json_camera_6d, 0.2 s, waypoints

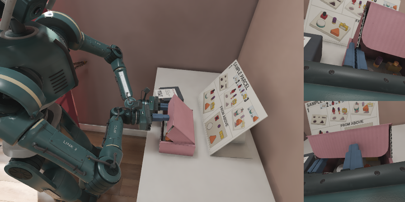R 62 73 886, 98 4 20, 12 65 -75, 0. L 104 32 1014, 100 6 -2, -5 61 -79, 2. Base. Camera 764, 5 -76 -65
{"right": {"position": [0.062, 0.073, 0.886], "rotation": [0.160, -0.760, -0.630, 0.122, 0.649, -0.751], "gripper": 0.000}, "left": {"position": [0.104, 0.032, 1.014], "rotation": [0.034, -0.794, -0.607, -0.054, 0.605, -0.794], "gripper": 0.002}, "base": [0.000, 0.000, 0.000]}

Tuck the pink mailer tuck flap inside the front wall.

{"right": {"position": [0.053, 0.069, 0.882], "rotation": [0.197, -0.758, -0.622, 0.117, 0.648, -0.753], "gripper": 0.000}, "left": {"position": [0.103, 0.032, 1.014], "rotation": [0.033, -0.800, -0.599, -0.066, 0.597, -0.800], "gripper": 0.000}, "base": [0.000, 0.000, 0.000]}
